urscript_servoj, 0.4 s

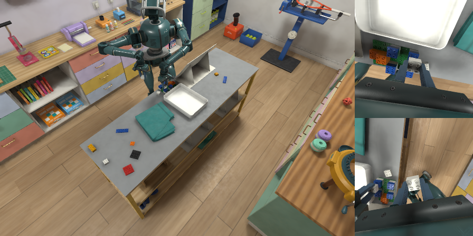R joints 113 62 -107 120 -79 87 -83, 386 -254 972, 0 0 -100, -65 -76 -1, 30. L joints 93 -7 -101 61 99 -81 92, 486 -94 893, -1 0 -100, 43 -90 0, 30. Torso joints 357. Base. Camera 1717 -494 2114, -56 24 -80, 38 92 1
servoj([1.9676, 1.0801, -1.8696, 2.0954, -1.3867, 1.5217, -1.4501]) # right
rq_move(184) # right
servoj([1.6183, -0.1180, -1.7614, 1.0713, 1.7193, -1.4219, 1.6144]) # left
rq_move(184) # left
set_torso([0.357])
set_base([0.000, 0.000, 0.0000])

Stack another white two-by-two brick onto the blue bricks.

servoj([1.9702, 1.0807, -1.8678, 2.0955, -1.3834, 1.5247, -1.4502]) # right
rq_move(203) # right
servoj([1.6032, -0.1266, -1.7769, 1.0548, 1.7143, -1.4053, 1.5860]) # left
rq_move(204) # left
set_torso([0.356])
set_base([0.000, 0.000, 0.0002])
